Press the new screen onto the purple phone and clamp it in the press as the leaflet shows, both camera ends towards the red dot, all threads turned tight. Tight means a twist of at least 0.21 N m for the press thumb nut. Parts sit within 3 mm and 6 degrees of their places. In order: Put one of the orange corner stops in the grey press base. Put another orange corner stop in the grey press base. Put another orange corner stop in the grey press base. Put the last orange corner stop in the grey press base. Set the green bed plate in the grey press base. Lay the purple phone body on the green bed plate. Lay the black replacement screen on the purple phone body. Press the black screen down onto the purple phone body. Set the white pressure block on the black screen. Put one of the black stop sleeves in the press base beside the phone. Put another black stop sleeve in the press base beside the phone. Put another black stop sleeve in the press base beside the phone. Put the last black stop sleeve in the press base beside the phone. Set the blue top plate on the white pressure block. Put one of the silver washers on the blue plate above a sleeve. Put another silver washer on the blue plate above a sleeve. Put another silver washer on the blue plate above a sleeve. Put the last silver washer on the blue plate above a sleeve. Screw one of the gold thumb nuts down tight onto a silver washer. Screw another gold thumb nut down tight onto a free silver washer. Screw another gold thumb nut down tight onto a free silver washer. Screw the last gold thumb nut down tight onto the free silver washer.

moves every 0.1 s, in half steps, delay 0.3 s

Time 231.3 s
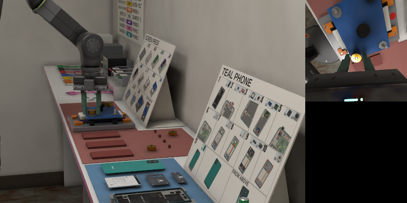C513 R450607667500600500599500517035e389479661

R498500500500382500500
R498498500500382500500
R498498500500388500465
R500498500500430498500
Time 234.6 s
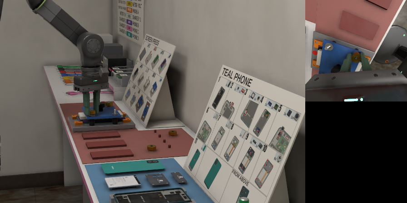C513 R450607667500600500411500455025e389479661

R498500498500620500500
R498500498500620500500
R498500498500612500510
R498500498500570500500
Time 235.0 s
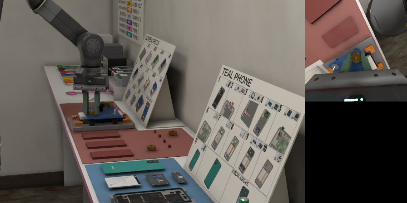C513 R450607667500600500409500541025e389479661

hold
R498498498500504500500
hold
hold
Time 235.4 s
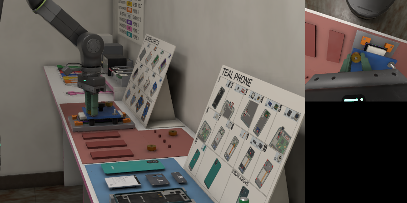C513 R450607667500600500443500582025e389479661

R500500500
hold
hold
hold
R498498500500450500500
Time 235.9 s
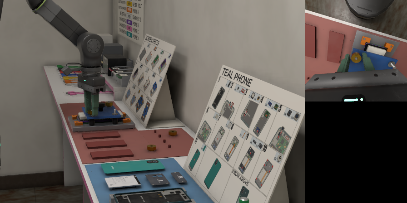C513 R450607667500600500443500582035e389479661

R498498500500400500500
R498498500500382500500
R498500498500380500500
R500500498500380500500
R500500500500382500500
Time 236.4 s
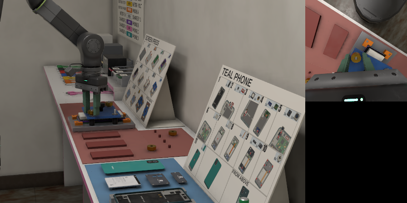C513 R450607667500600500412500547035e389479661

R498498500500382500500
R498498500500380500500
R498498498500380500500
R500500498500380500500
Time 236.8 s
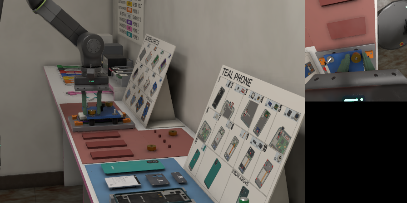C513 R450607667500600500408500461035e389479661

R500500500500380500500
R498500500500380500500
R498498500500382500500
R498498498500382500500
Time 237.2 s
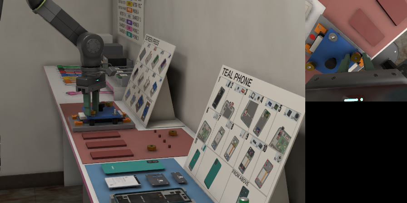C513 R450607667500600500473500404035e389479661

R500498498500380500500
R498500500500380500500
R498500500500380500500
R498498500500380498500
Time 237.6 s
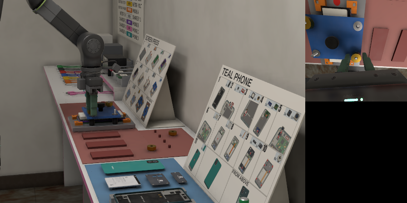C513 R450607667500600500558500419035e389479661

R500498498500382498500
R498498498500382500500
R500500500500380500500
R500500500500380500500
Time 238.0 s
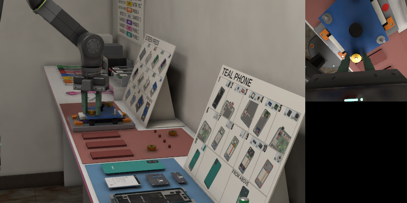C513 R450607667500600500600500495035e389479661

R498500500500380500500
R498498500500380500500
R498498498500380498500
R498498498500390498465
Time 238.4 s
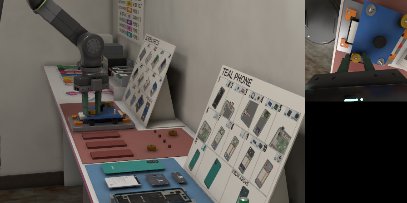C513 R450607667500600500567500575035e389479661

R498500500500432500500
R500500500500474500500
hold
hold
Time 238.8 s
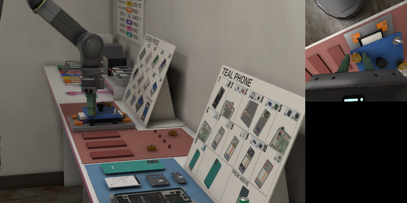C513 R450607667500600500491500600035e389479661

hold
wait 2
R500498500500550500500
R500498500500600500500
R500498498500618500500
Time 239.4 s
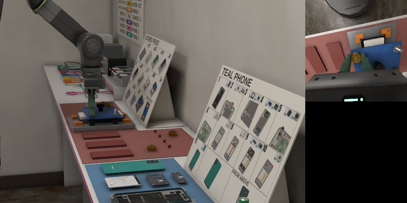C513 R450607667500600500485500599027e389479661

R500498498500620500500
R500498498500620500500
R500498498500620500500
R500498498500620500500
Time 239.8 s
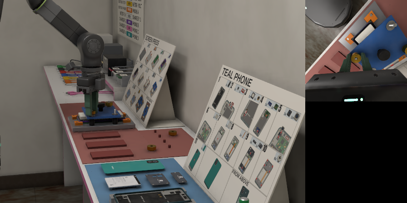C513 R450607667500600500562500579027e389479661

R498498498500620500500
R498498498500620500500
R498498498500620500500
R498498498500618500500
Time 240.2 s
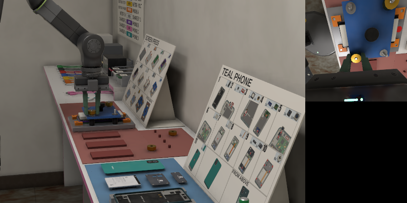C513 R450607667500600500600500501027e389479661

R498498498500618500500
R498498498500620500500
R498498498500620500500
R498498498500620500500
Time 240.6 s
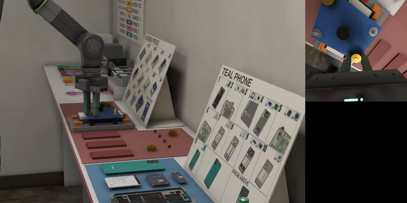C513 R450607667500600500564500423027e389479661

R498498498500620500500
R498498498500620500500
R498498498500620500500
R498498498500620500500
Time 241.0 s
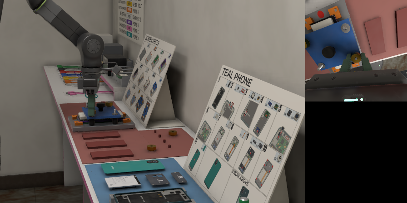C513 R450607667500600500479500402027e389479661

R498498500500620500500
R498498500500618500500
R498498500500618500500
R498498500500620500500
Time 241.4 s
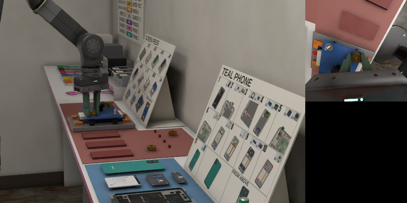C513 R450607667500600500411500455027e389479661

R498498500500620500500
R498498500500620500500
R498498500500612500510
R498498500500570500508
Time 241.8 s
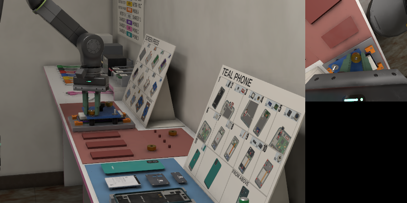C513 R450607667500600500409501541027e389479661

R498498500502526500500
hold
hold
R500500498
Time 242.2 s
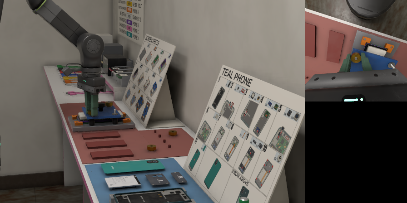C513 R450607667500600500443500582037e389479661

hold
hold
hold
R498498500
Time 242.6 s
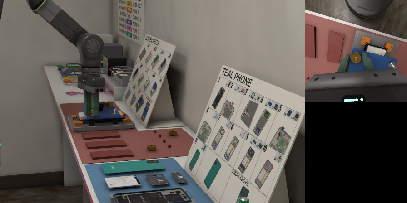C513 R450607667500600500443500582035e389479661

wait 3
R500500498500450500500
R500500498498400500500
R498498500498382500500
R498498500500382500500
R498498500500380500500
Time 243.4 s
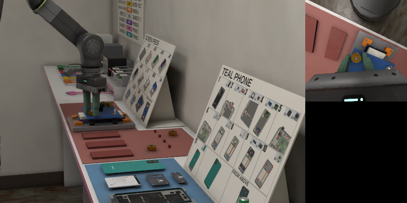C513 R450608667500600500418500557035e389479661

R498500498500380500500
R498500500500380500500
R500498500500382500500
R500498500500382500500
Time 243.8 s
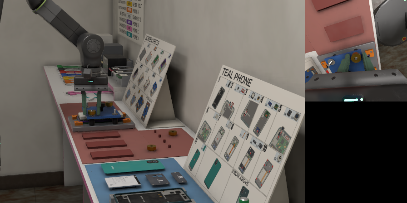C513 R450607667500600500404500471035e389479661

R498498498500380500500
R498500498500380500500
R500500500500380500500
R500498500500380500500
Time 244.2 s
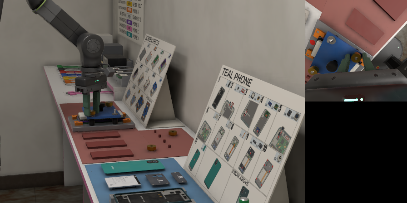C513 R450607667500600500462500407035e389479661

R498498500498382500500
R498498498498382500500
R498500498500380500500
R498500500500380500500
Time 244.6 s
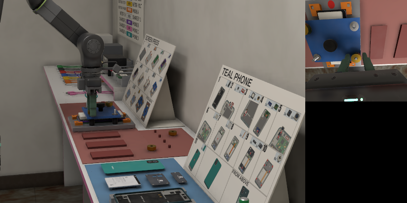C513 R450607667500600500548500412035e389479661

R498498500500380500500
R500498500500380500500
R500498498500382500500
R498500498500382500500
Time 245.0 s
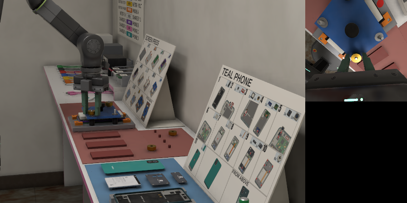C513 R450607667500600500599500483035e389479661

R498500500500380500500
R498500500500380500500
R498498500500380500500
R498498498500380500500
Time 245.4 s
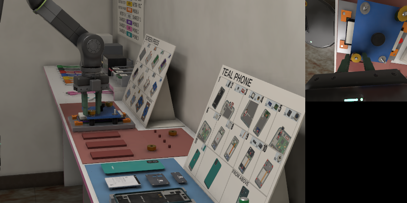C513 R450607667500600500575500566035e389479661

R500498498500390500465
R500500500500432500500
R500500500500474500500
hold
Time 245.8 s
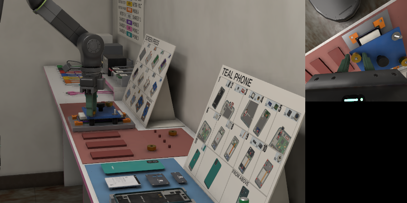C513 R450607667500600500498500600035e389479661

hold
hold
R498498498502550500500
R498498498502600498500
R498498498500618500500
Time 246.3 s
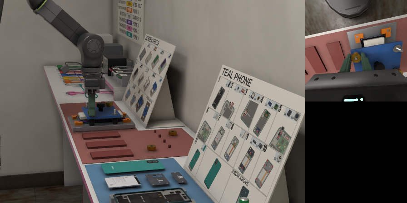C513 R450607667500600500486500599026e390479661

R498498498500620500500
R498498498500620500500
R498498500500620500500
R498498500500620500500
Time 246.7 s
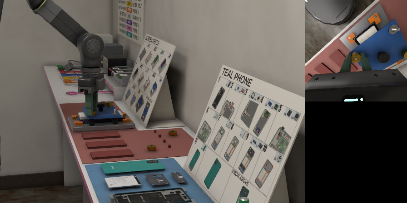C513 R450607667500600500553500585025e389479661

R498498500500620500500
R498498500500618500500
R498498500500618500500
R498498498500620500500
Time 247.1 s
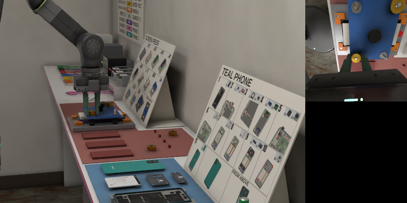C513 R450607667500600500599500512025e389479661

R498498498500620500500
R498498500500620500500
R498498500500620500500
R498498500500620500500
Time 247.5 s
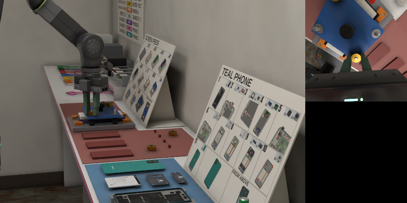C513 R450608667500600500571500430025e389479661

R500498498500620500500
R500498498500618500500
R500498498500618500500
R498498498500620500500
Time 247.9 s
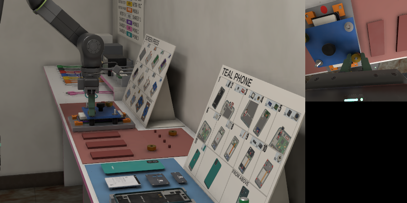C513 R450608667500600500490500401025e390479661

R498498498500620498500
R498498498500620498500
R498498498500620500500
R498498498500620500500
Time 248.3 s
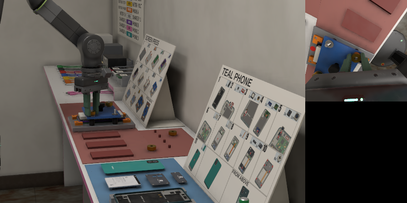C513 R450608667500600500416500445025e390479661

R498498498500620500500
R498498498500620498500
R498498498500610498510
R498498498500570500500
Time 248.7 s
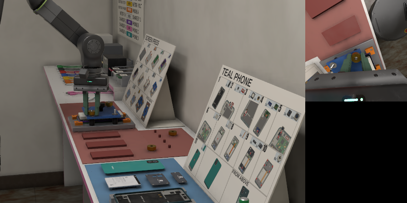C513 R450608667500600500405500531025e390479661

R498498498500526500500
hold
hold
hold
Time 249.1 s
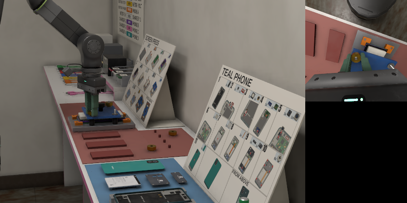C513 R450608667500600500443500582025e390479661

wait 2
R500500500500450500500
R500500500500402500500
R498500500500384500500
R498498500500382500500
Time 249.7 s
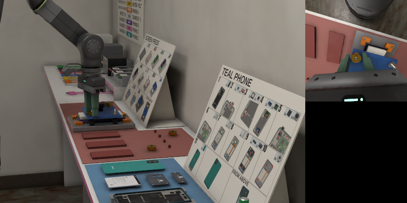C513 R450608667500600500440500580035e390479661

R498498498500382500500
R500498498500382500500
R500500500500382500500
R498500500500382500500
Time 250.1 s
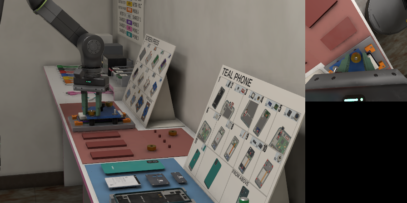C513 R450608667500600500400500506035e390479661

R498498500500382500500
R498498500500382500500
R500498500500382500500
R500500498500382500500
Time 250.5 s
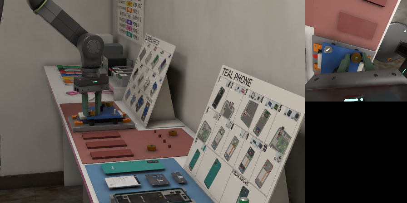C513 R450608667500600500432500426035e390479661

R498500498500382500500
R498500498500382500500
R498498500500382500500
R500498500500382500500
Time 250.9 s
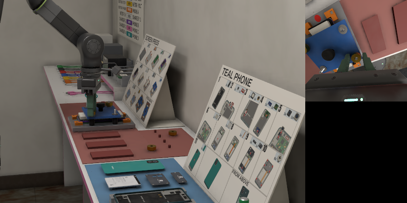C513 R450608667500600500514500401035e390479661

R500498500500382500500
R498498498500390500465
R498500498500430500500
R498500500
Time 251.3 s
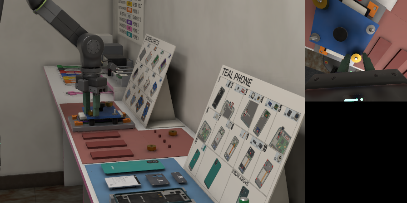C513 R450608667500600500586500448035e390479661

hold
hold
hold
hold
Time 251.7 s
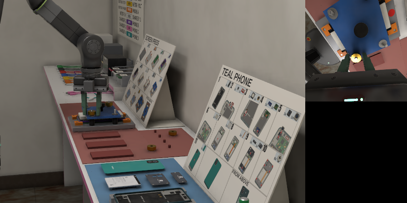C513 R450608667500600500599500488032e390479661

hold
R498498498500540500500
R498498498500580500500
R498498498500594500500
R498498498500594500500
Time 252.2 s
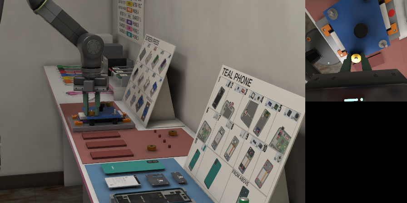C513 R450608667500600500597500476025e390479661

R498498498500596500500
R498498498500596500500
R498498498500596500500
R498498498500596500500
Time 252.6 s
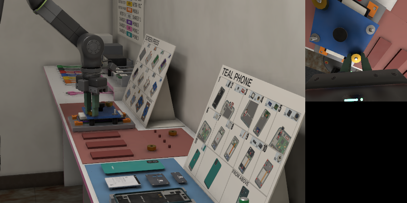C513 R450608667500600500558500419025e390479661

R498498498500596500500
R498498498500592500500
R498498498500576500500
R498498498500558500500
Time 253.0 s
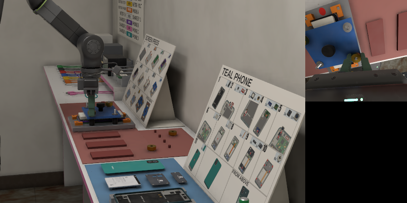C513 R450608667500600500490500401025e390479661

R498498498500548500500
R498498498500546500500
R498498498500546500500
R498498498500548500500
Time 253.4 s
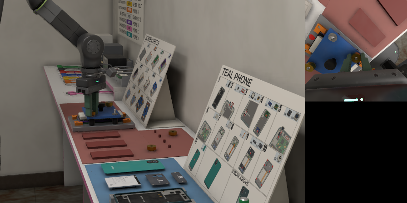C513 R450608667500600500445500416025e390479661

R498498498500548500500
R498498498500498500500
hold
hold
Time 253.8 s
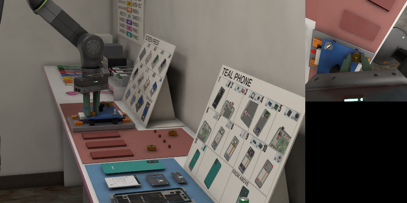C513 R450608667500600500421500439025e390479661

hold
hold
R498498500500508500500
R498498500500518500500
R498498498500516500500
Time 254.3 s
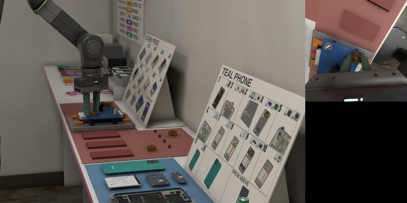C513 R450608667500600500426500433025e390479661

hold
hold
R498498498500504500511
hold
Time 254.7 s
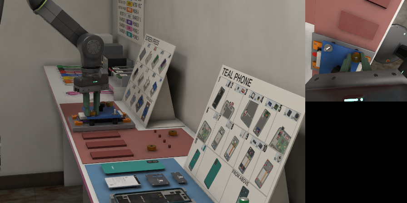C513 R450608667500600500421500439025e390479661

hold
hold
hold
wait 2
R500500500
